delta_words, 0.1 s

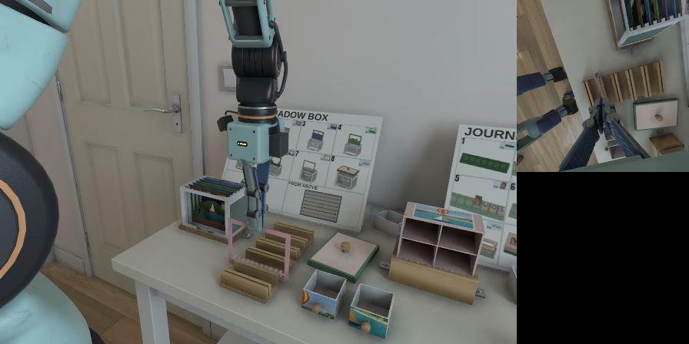R 0 276 532, 0 100 -1, 48 0 87, 1. Base. Camera 400, 0 33 95, 100 -1 0

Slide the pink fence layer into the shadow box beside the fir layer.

R up 27 tipaway 0 close 1 B500500500
